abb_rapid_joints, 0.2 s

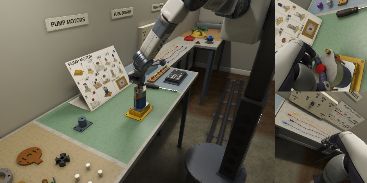R joints -46 65 92 129 93 -99 14, 305 -470 496, 0 0 -100, 100 0 0, 96, tips 15 -12 123, 21 106 124, 4 106 125, -13 107 122, -28 104 102. L joints 6 103 -63 100 4 20 66, 331 520 147, 0 0 -100, -85 52 0, 8, tips 18 -30 107, 18 -62 108, 6 -45 63, -10 -42 56, -22 -42 51. Torso joints 899. Camera -264 1165 608, 60 -64 -48, -73 -69 0
T_ROB_R: MoveAbsJ [-46.0,65.5,92.2,128.5,93.1,-98.6,14.2], vmax, fine, tool0;
T_ROB_R: g_MoveTo 96.0;
T_ROB_R: Set_thumb [14.9,-12.0,123.1];
T_ROB_R: Set_index [21.1,105.7,124.2];
T_ROB_R: Set_middle [3.9,106.3,125.3];
T_ROB_R: Set_ring [-12.6,106.7,121.6];
T_ROB_R: Set_little [-28.1,104.4,102.2];
T_ROB_L: MoveAbsJ [6.5,102.8,-62.7,100.1,4.0,19.7,65.8], vmax, fine, tool0;
T_ROB_L: g_MoveTo 8.2;
T_ROB_L: Set_thumb [18.2,-30.1,106.6];
T_ROB_L: Set_index [17.7,-62.1,108.2];
T_ROB_L: Set_middle [6.4,-44.6,63.0];
T_ROB_L: Set_ring [-10.1,-42.4,55.8];
T_ROB_L: Set_little [-22.1,-42.1,50.8];
Set_torso [899.3];

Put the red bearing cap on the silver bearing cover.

T_ROB_L: MoveAbsJ [6.5,102.8,-62.6,100.4,4.0,19.4,65.8], vmax, fine, tool0;
T_ROB_L: g_MoveTo 0.0;
T_ROB_L: Set_thumb [17.2,-38.1,102.6];
T_ROB_L: Set_index [19.8,-51.2,102.4];
T_ROB_L: Set_middle [6.4,-44.6,62.9];
T_ROB_L: Set_ring [-10.1,-43.4,55.8];
T_ROB_L: Set_little [-21.7,-42.1,50.6];
